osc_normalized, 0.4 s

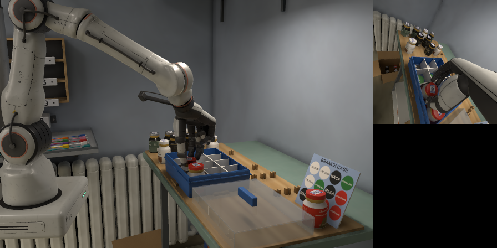R 536 86 108, 0 0 -100, 48 88 0, 52, tips 21 30 176, 34 103 178, 9 103 178, -14 57 93, -30 56 85. Base. Camera 492 -1003 446, 3 98 -21, 100 -3 -1

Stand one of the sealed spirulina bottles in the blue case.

[-0.116, 0.343, 0.178, 0.001, -0.003, 0.012, 0.29, 0.002, -0.002, -0.001, 0.000, -0.011, 0.004, 0.000, -0.002, 0.000, 0.000, -0.004, 0.009, -0.003, 0.000, 0.003, 0.000, 0.000, 0.000]
